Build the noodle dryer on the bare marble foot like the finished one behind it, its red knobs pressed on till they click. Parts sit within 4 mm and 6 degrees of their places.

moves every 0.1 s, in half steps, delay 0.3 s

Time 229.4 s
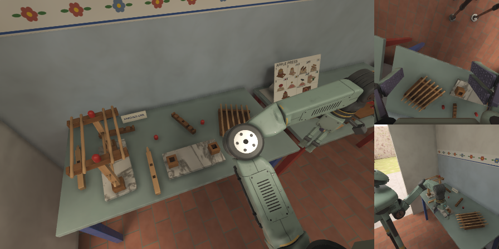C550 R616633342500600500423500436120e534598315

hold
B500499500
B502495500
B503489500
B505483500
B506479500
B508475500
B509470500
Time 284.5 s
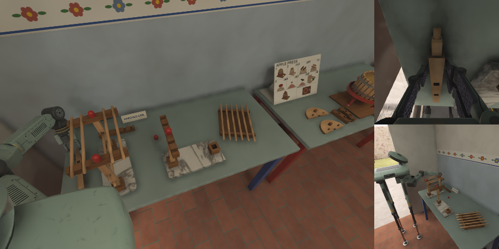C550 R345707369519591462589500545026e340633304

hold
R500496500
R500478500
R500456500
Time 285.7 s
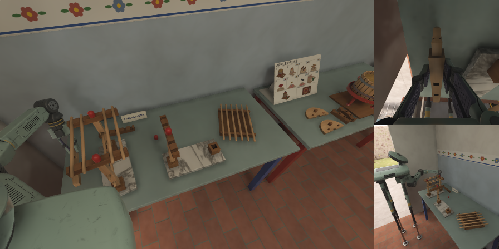C550 R345695369519591463589500545025e341627303

R511396503516522505500
R511394503517524507500
R513392507517524507500
R515394508518524504500
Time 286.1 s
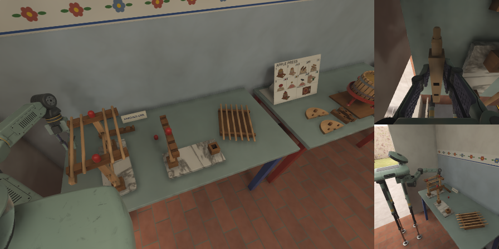C550 R347681370513594468593500536025e341619299

R517394507520526503500
R520390508522528502500
R523394509522530502500
R525394509525534500500
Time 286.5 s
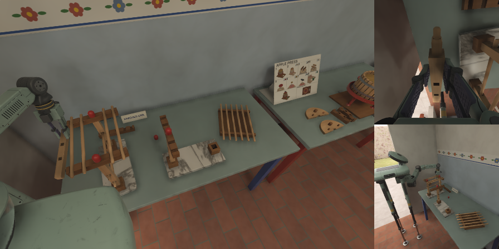C550 R350658371503598481599500517025e343606293

R528398510527536500500
R533396512530538498500
R536406513530540493500
R540412515533544490500
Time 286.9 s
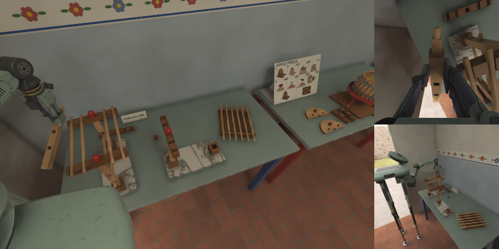C550 R356635373500600500600500491025e345597287

R540426515532544488500
R539440514533542485500
R540454513531542482500
R543466514530544480500
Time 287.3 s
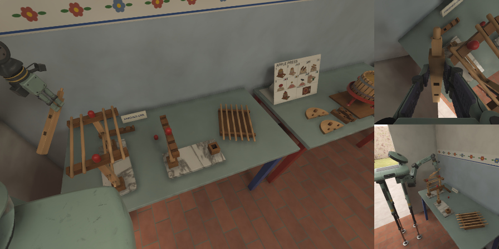C550 R364615376510597523592500460025e344597283

R546486514527544479500
R550502514523540479500
R546526514513524486500
R540540511505510493500
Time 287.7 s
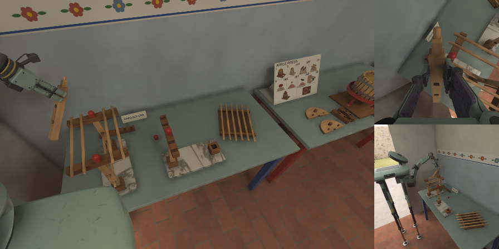C550 R373608379534587537574500433025e340607284

R523530506
hold
R500502500
hold
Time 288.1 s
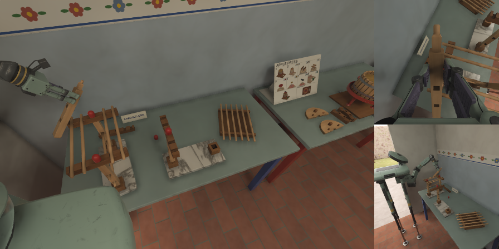C550 R381614381543583537566500425026e338615286

R501496502
R501476502
R500450500
R499430498
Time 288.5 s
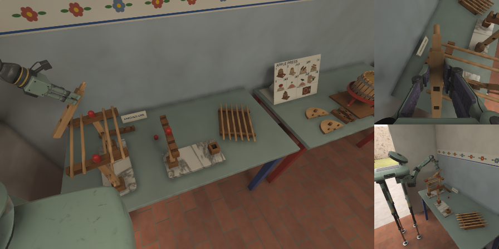C550 R381614381543582537566499425025e337615286

R499422498
R500420500
R500422500
R502430499
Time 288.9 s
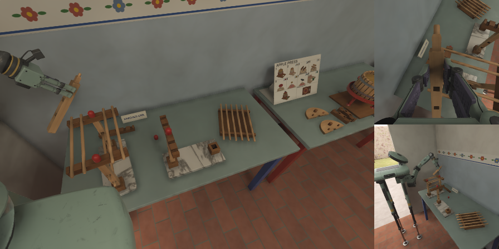C550 R381600381544582537566499425025e341607289

R502444499
R501470502
hold
R498500501
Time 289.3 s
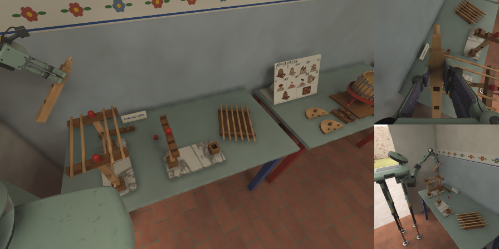C550 R381587381544582537566499425025e346599292

hold
hold
B500499500
B500498500
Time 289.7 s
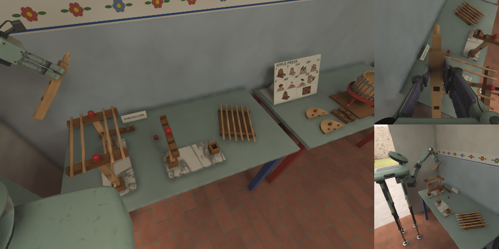C550 R381584381543582537566499425025e348597293

B499496501
B499494501
B499493502
B499491502
B498489502
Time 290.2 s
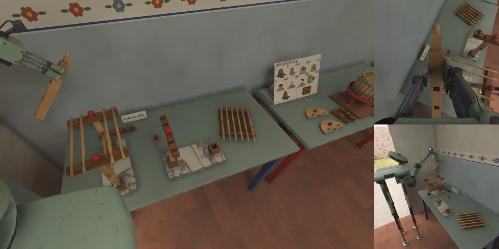C550 R382584381543582537566499425025e349597293

R502500499 B498488502
B498487503
B497485503
B497483503
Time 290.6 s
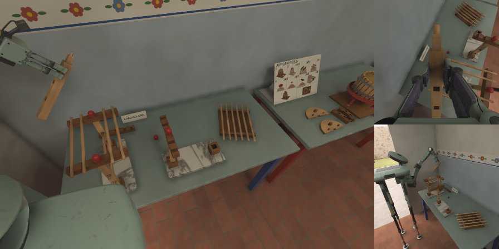C550 R385584381543582538566499425025e353597294

B497482503
B497481504
B497479504
B496477505
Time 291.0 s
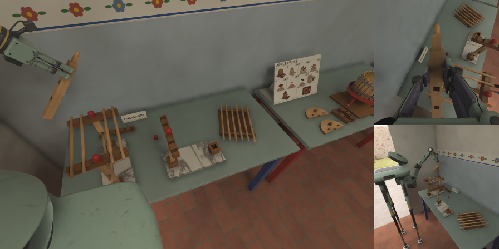C550 R391584382543582538567499426025e359597294

B496476505
B496475505
B496474505
B495472506
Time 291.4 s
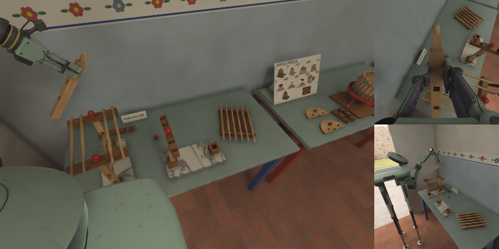C550 R398584383542582539568499427025e368597294

B495470506
B495469506
B495469506
B495467506
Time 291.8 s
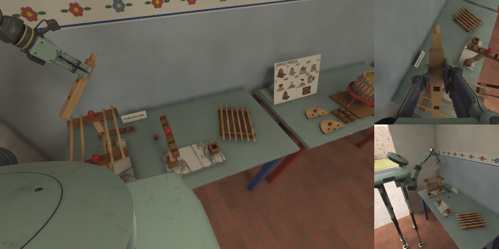C550 R407584384542582539569499428025e379597295

B495466507
B494464507
B494463507
B494463507
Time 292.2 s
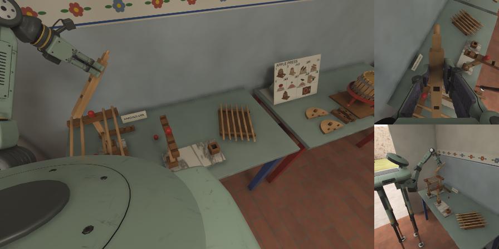C550 R417584385541582540571499429025e391597296

B494462508
B494460508
B494459508
B494459508
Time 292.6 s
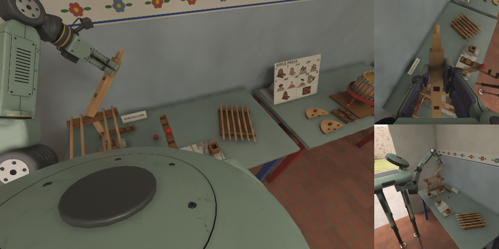C550 R430584387540582541572499431025e405597297

B493458509
B493457509
B493456508
B493455508
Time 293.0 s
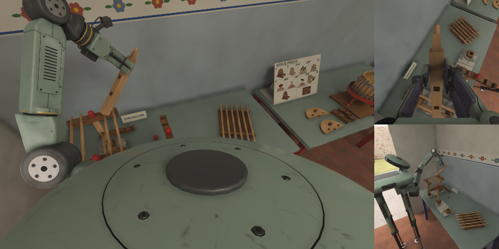C550 R443584390539582542574499433025e421597299

B493456509
B493456509
B493454509
B493453509
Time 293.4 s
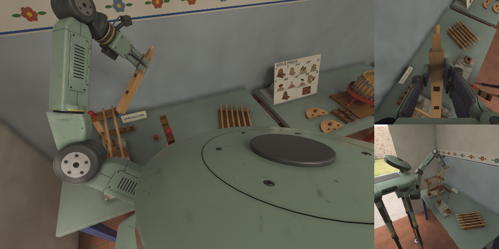C550 R457584393538582543576499435025e438597302

B492453510
B492454509
B493453509
B493453509
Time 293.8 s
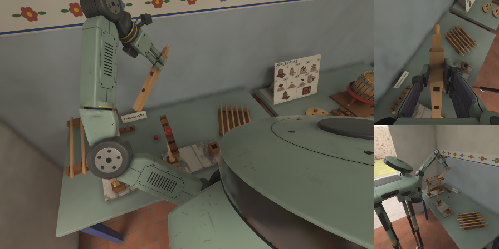C550 R472584397537582544577499437025e456597305

B493452510
B492453510
B492452510
B492453509
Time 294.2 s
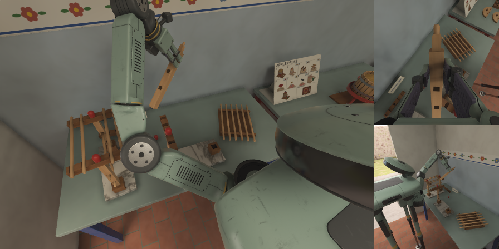C550 R487584401536582545579499439025e473597309

B493453509
B493453509
B493453509
B493454509
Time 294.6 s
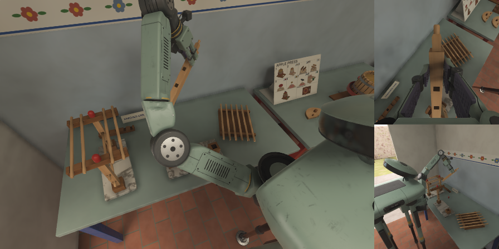C550 R502584405534582546581499441025e491597313

B493454509
B492454509
B492454509
B493455509
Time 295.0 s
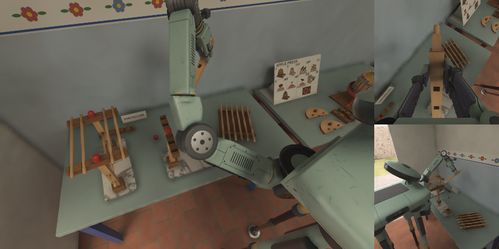C550 R517584410533582547582499443025e508597318

B493455509
B493455509
B493456509
B494458509
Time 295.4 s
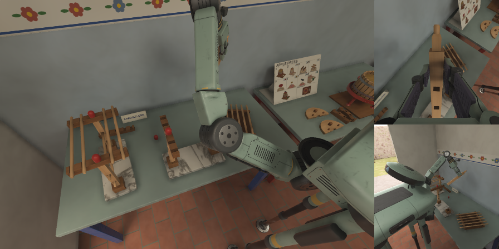C550 R532584415532582548584499446025e525597322

B494458508
B493460508
B493460508
B494460508
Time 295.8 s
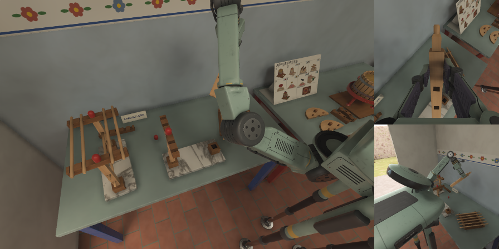C550 R545584420530582549585499448025e541597328

B494461508
B494463507
B494464507
B494465507
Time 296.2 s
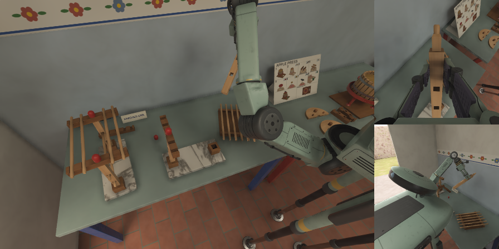C550 R557584426529582549587499450025e555597333

B495466507
B495467506
B495468506
B495469506
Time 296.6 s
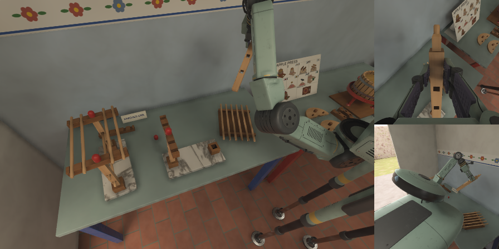C550 R568584431528582550588499452025e568597337

B495471506
B495472506
B496473505
B496474505
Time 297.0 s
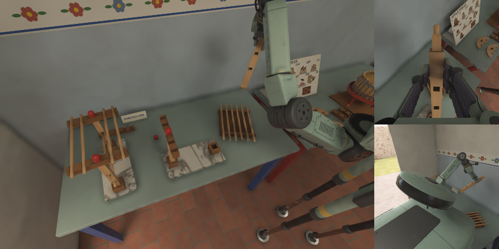C550 R578584435527582551589499454025e579597342

B496476505
B496478505
B497479504
B497481504
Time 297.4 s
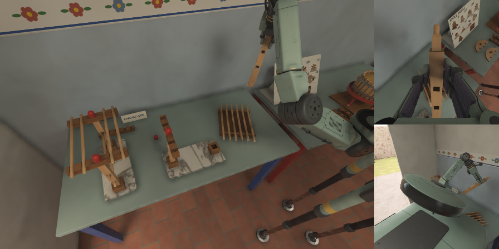C550 R585584439526582551589499455025e586597345

B497482503
B497483503
B498485503
B498487503
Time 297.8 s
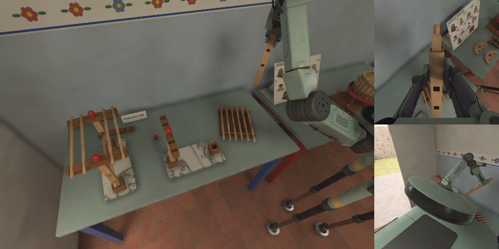C550 R592584442526582551590499456025e595597349

B498488502
B498490502
B499491502
B499493502
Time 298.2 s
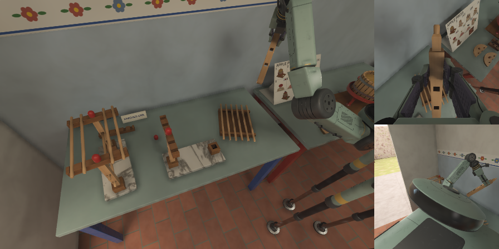C550 R596584445525582551590499457025e600597351

B499495501
B499496500
hold
hold
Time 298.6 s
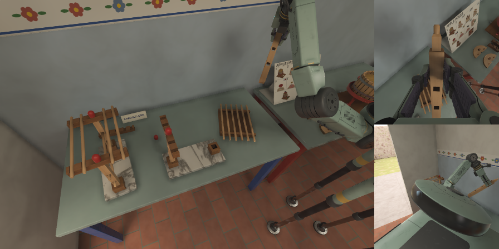C550 R598584446525582552590499457025e603597352

hold
hold
hold
R481492476
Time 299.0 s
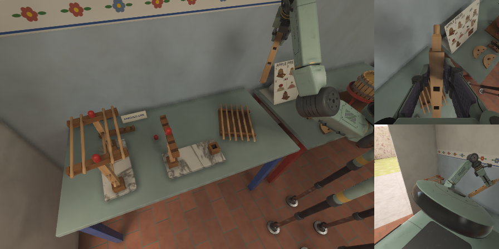C550 R599584446525582552590499457025e603597353

R459488452500498500500
R442492433505482497500
R439500430512466496500
R443506435516454496500
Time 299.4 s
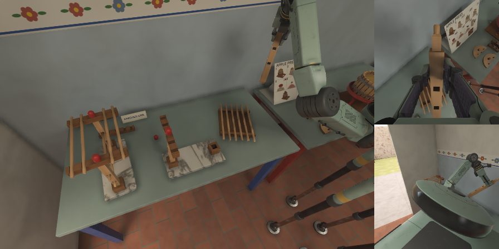C550 R598584445525582551590499457025e603597352

R451508445517448498500
R456510451518448500500
R456514451519446501500
R453518450520446503500
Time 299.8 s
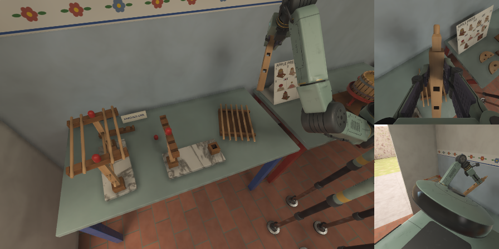C550 R584584429511576564599499483025e604603330

R453522450518446504500
R453526450517448507500
R452530446518446509500
R453534445516446510500
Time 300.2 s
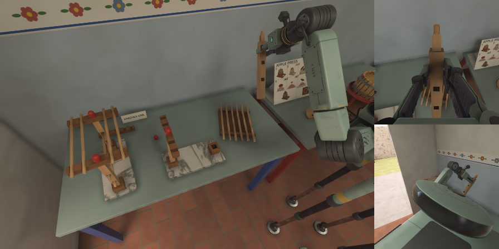C550 R574587419482566573597500524025e611609311

R453540445514444510500
R457544448513446511500
R454548447512446514500
R455552449510446515500e534492475
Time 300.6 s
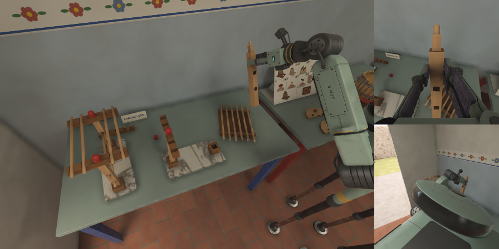C550 R563594408449554567579501561025e623612295

R458558450508446516500e518496486
R460564449507446517500
R461568451505446518500
R463574454505444518500
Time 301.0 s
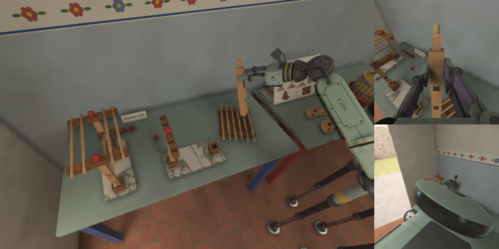C550 R553606397420541544549501587025e630611289

R463580456503442519500
R466588457499442521500
R470592459497444520500e425514573
R475588466497448515500e428510578
